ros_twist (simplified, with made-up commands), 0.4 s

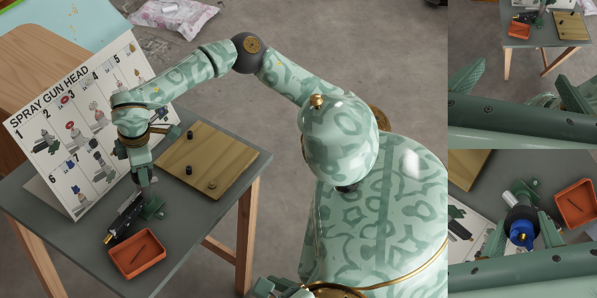R 604 -64 136, 0 0 -100, -55 84 0, 46. L 276 272 317, 61 -45 -65, -59 -80 -1, 110. Base. Camera 213 651 1125, 17 -64 -75, -96 -27 1

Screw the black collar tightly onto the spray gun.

right_twist: {linear: {x: 0.001, y: 0.000, z: 0.000}, angular: {x: 0.00, y: 0.00, z: 0.04}}
right_gripper: {position: 0.061}
left_twist: {linear: {x: 0.000, y: 0.000, z: 0.000}, angular: {x: 0.00, y: 0.00, z: 0.00}}
left_gripper: {position: 0.110}
cmd_vel: {linear: {x: 0.000, y: 0.000}, angular: {z: 0.000}}
